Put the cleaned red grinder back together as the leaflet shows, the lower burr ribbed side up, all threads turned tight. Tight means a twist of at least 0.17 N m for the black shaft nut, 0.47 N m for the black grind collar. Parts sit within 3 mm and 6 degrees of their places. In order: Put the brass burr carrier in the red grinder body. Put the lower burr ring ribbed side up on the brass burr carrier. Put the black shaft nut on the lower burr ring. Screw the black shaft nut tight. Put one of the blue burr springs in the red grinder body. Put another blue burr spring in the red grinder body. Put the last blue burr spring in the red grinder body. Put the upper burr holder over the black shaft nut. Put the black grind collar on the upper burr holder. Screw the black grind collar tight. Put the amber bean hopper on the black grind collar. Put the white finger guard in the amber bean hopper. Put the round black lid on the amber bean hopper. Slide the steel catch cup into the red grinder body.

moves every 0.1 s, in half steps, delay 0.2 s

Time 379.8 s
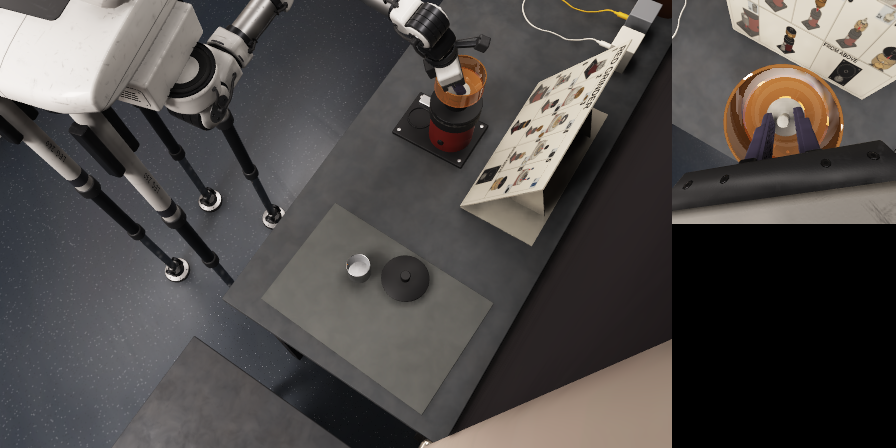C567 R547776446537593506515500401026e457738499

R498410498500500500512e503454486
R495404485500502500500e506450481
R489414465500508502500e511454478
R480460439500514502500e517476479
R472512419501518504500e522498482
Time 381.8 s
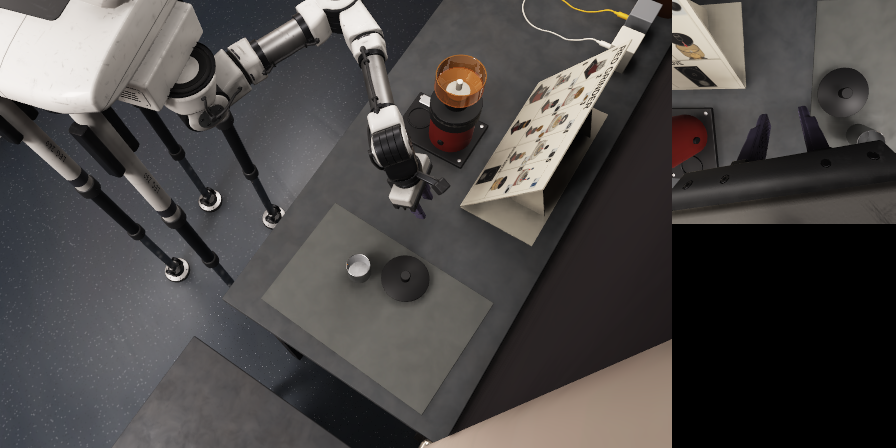C567 R524797374530594488460501408038e486743469

R471558414498520500500e530526437
R472558419498518500500e526526434
R475554425498518500500
R480546447498512500500
R490536469498506498500
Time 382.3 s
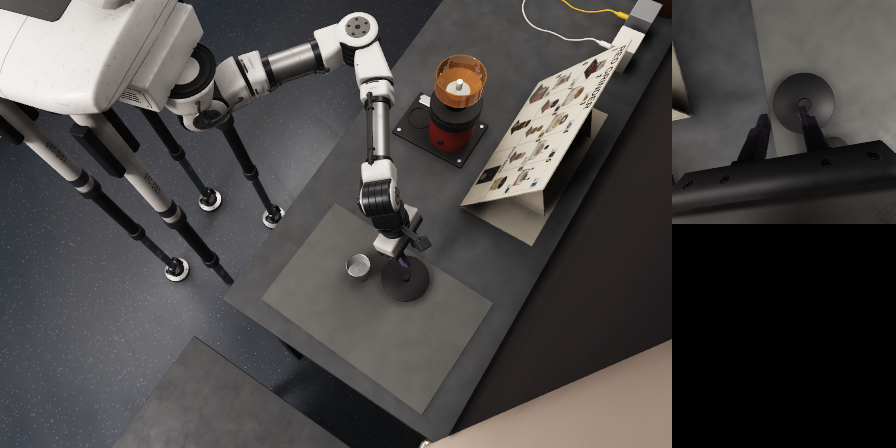C567 R517813353528594482445500416038e493751452

R496522489
R498506498500502500500
hold
hold
R500518500
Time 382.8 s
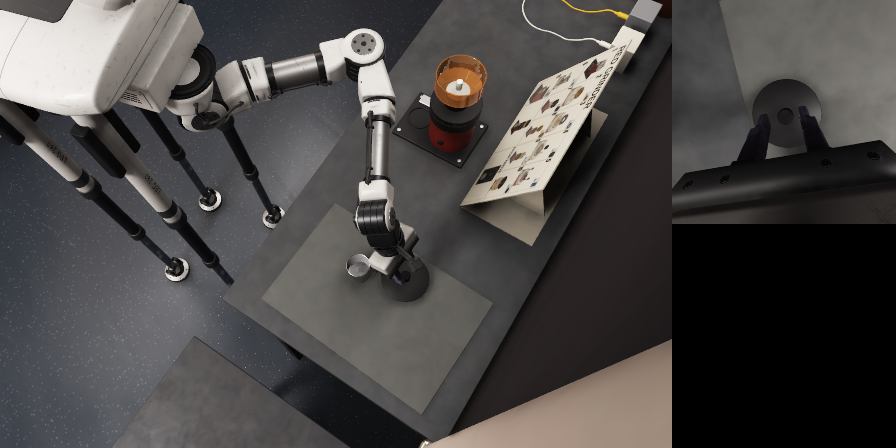C567 R516818349528594481442500418038e494754449

R500536502
R500542502
R500534500
R500522500
hold
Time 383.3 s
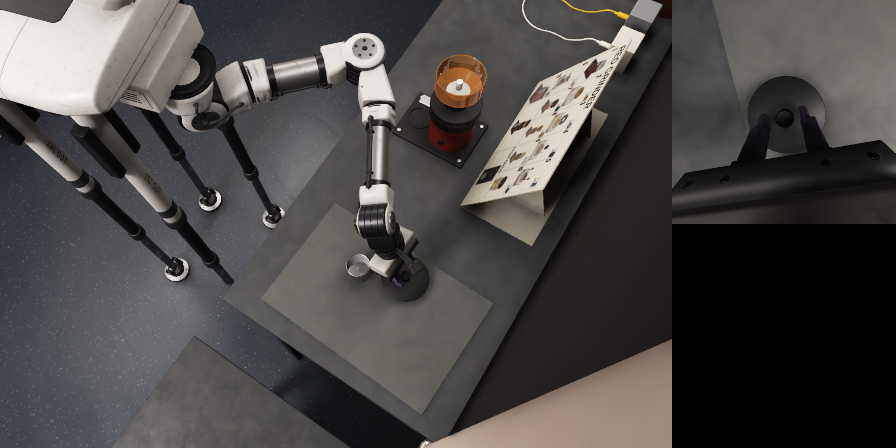C567 R516826349528594481442500418038e494758449

hold
R500498500500500500462
hold
R500500500
hold
hold
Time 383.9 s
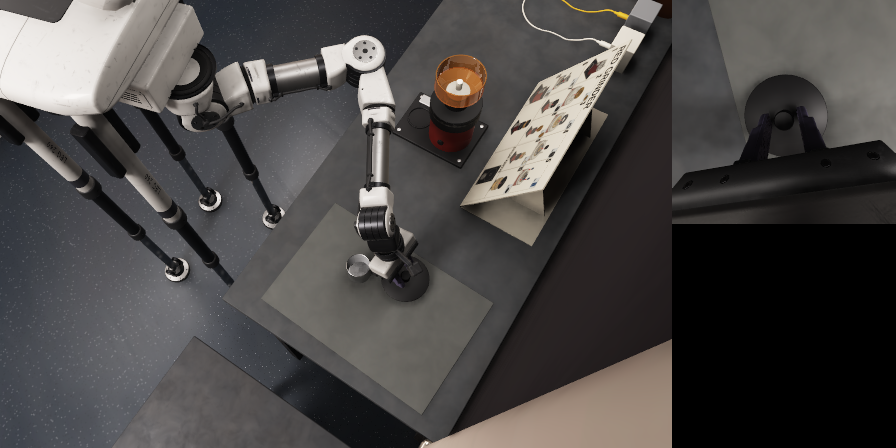C567 R516826349528594481442500418023e494759449

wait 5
R502502500
hold
hold
R503480505500498500500e500484502
R505456513500496500500e498472512
R513436537500492502500e493460535
R519430563500486502500
R528424579500482502500
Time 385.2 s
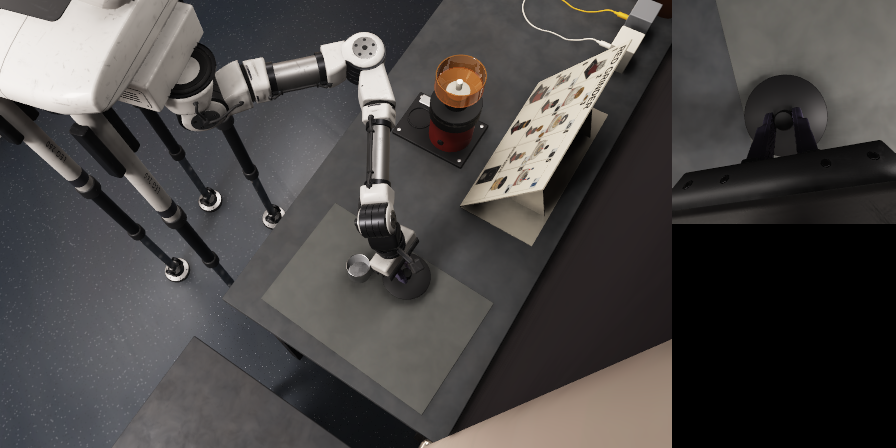C567 R516820351528594481444500417022e493754452

R529422584502482502500
R529424584502482502500e469456561
R529422584502480500500
R529422586502480500500
R527424583502480500500
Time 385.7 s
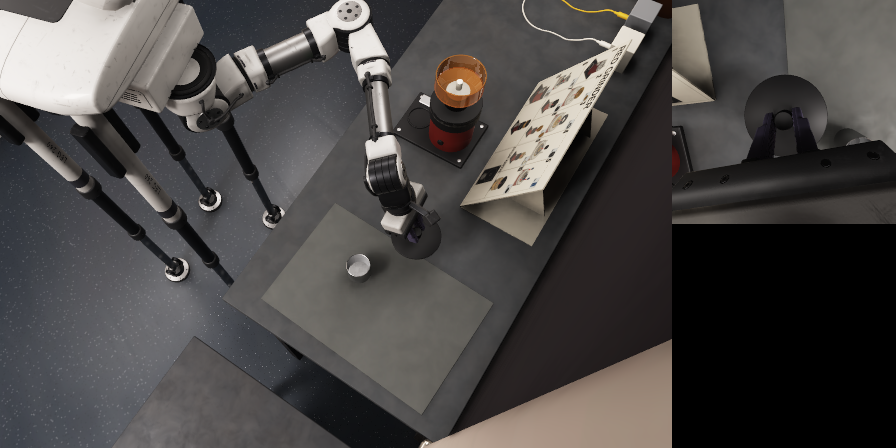C567 R523800372529595486458499409022e486744469

R529424584500480500500e462464547
R529424584500482500500e460462543
R529422584500482500500e462462537
R527424583502480500500e465466531
R529424584502480500500e465468529
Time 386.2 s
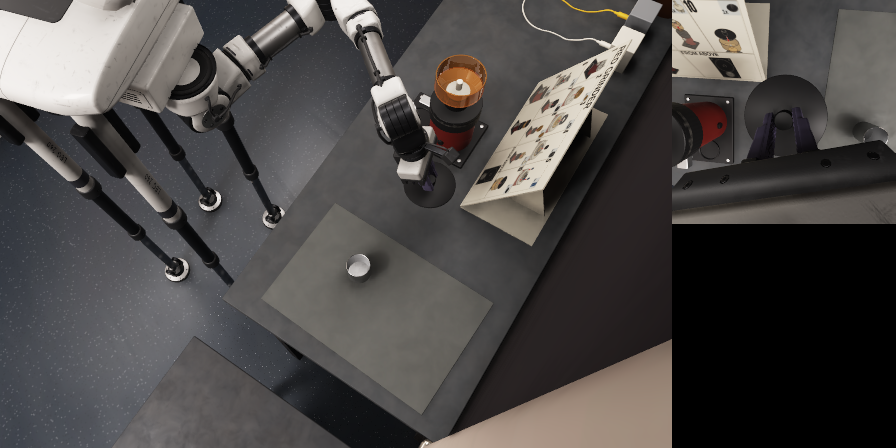C567 R531778396531595492476500403022e475735481

R529424584500480500500e466470526
R529422584500482500500e467468522
R527424583500482498500e468466518
R529424584500480498500e470468514
R529424586500480498500e476470509
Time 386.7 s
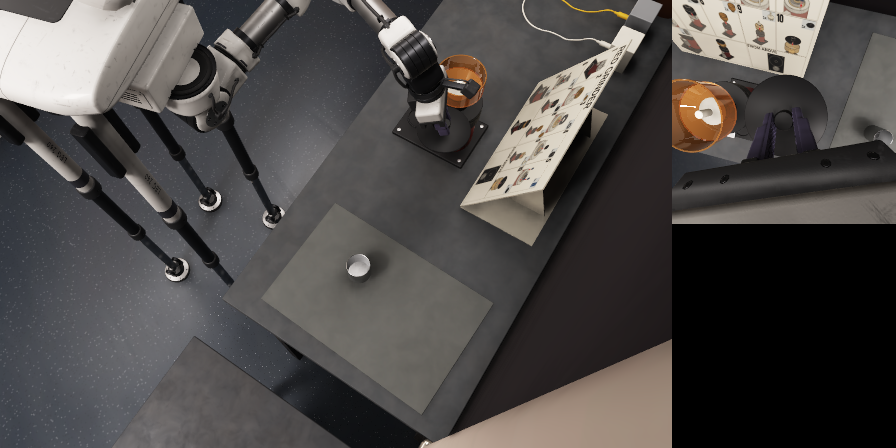C567 R537760416531595497491500400022e466727488

R529424586500480498500e478470506
R529432584500480498500e479470504
R528470579500482498500e482488508
R526516573500484498500
R516564548500490498500
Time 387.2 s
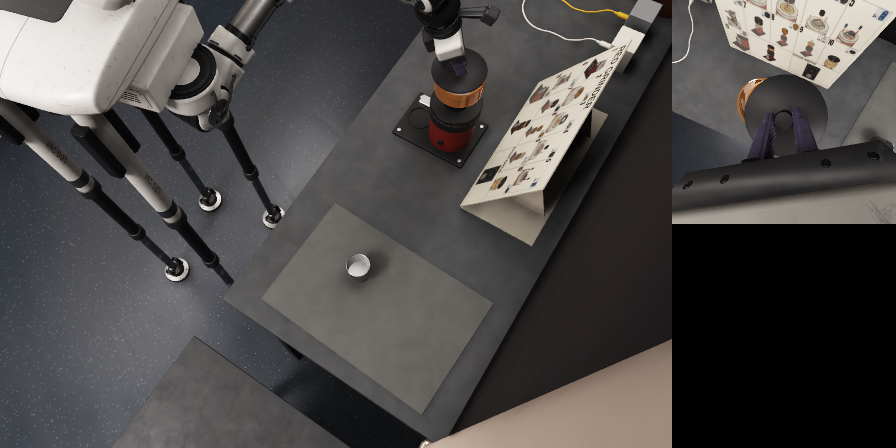C567 R545742440533594503510500400022e461720490

R507588518
R500582502e494536519
R500556498
R498528500
hold
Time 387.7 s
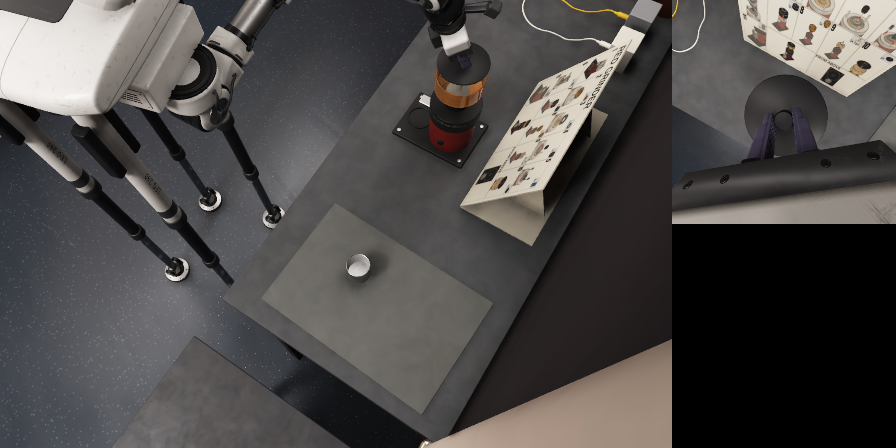C567 R547759446533594505514500401022e459729495

R500500500
hold
hold
hold
R500510500
R498520500
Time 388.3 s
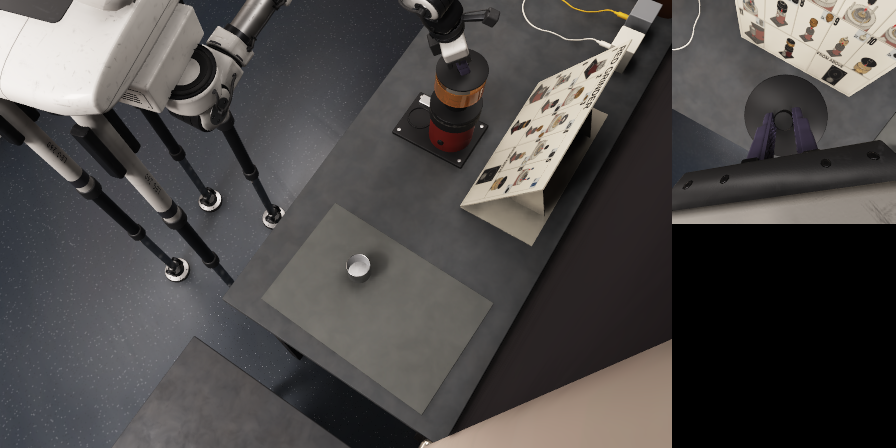C567 R547761446533594505514500401022e459730495

R498522500
R500516500
hold
hold
hold
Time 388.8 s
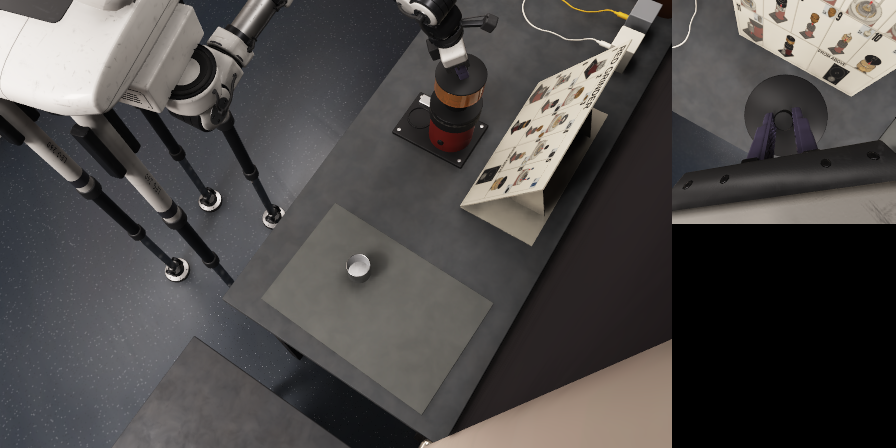C567 R547765446533594505514500401022e459732496

R500500500500500500512
hold
hold
hold
hold
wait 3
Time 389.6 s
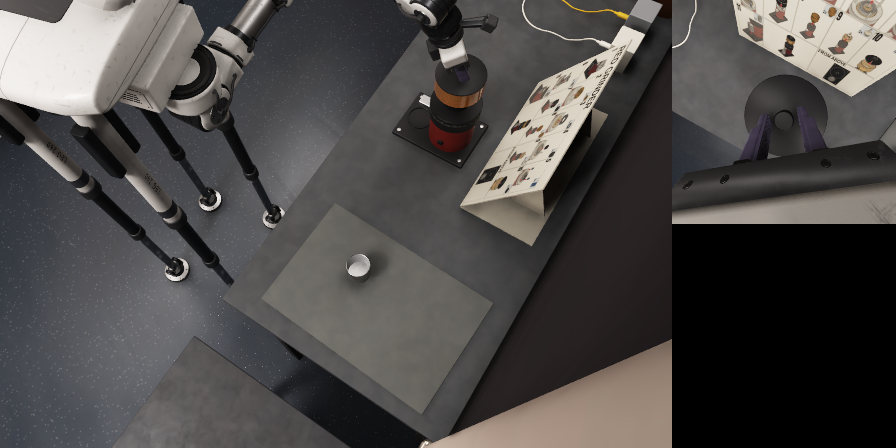C567 R547765446533594505514500401034e459732496

R500480500
R499456496
R488436481500504500500e501464488
R475438462500510500537e501462486
R461476441500516500500e501486494
R450522424500520502500e504510501
R446550415498524502500e505520503
